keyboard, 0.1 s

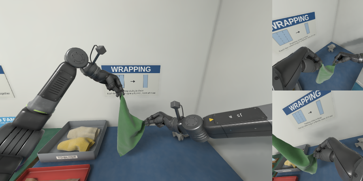R 59 314 418, -84 51 19, 20 -2 98, 0, tips 18 46 125, 24 54 127, 5 43 121, -10 42 56, -22 42 51. L -77 160 430, 49 86 -18, -34 0 -94, 0, tips 17 -49 122, 26 -53 126, 5 -37 119, -10 -43 56, -22 -42 51. Base. Head -3 16. Camera 1431, 0 31 95, 100 0 0

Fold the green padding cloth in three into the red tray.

R> a4 r7 s1 q2 L> a2 f2 s1 q1 j1
